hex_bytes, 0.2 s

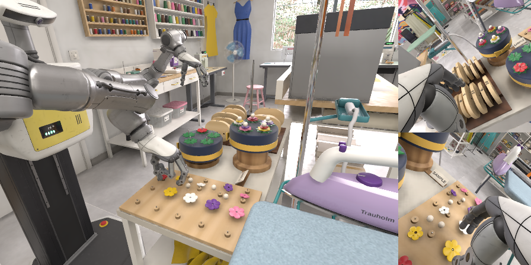R -108 377 557, 0 100 0, 94 0 -33, 49, tips 13 18 134, 26 83 135, 7 83 135, -11 43 71. L -40 182 1059, 0 100 0, -93 0 37, 104, tips 9 10 133, 25 -112 135, 6 -113 135, -11 -113 131. Base. Camera 452, -2 38 92, 100 5 0

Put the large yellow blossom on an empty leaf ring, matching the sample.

7E07FE8AE80080080085C8008008008008008008008008008008008007FB7FF803800800800000800800800800800800800800800800800800800800800
